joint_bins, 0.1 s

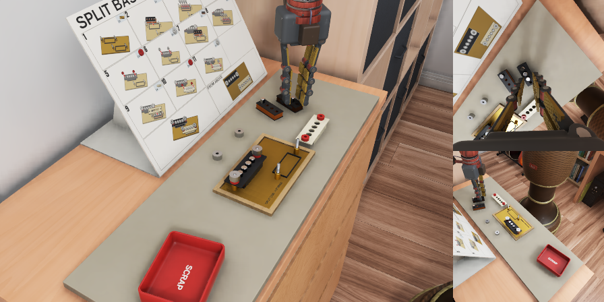R joints 2 29 35 83 1 34 -125, 624 -17 831, -1 1 -100, -84 -54 0, 20. Torso joints 245. Camera 481 785 1335, 26 -73 -63, -94 -34 0

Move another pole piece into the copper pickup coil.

128 128 128 128 128 128 128 14 128
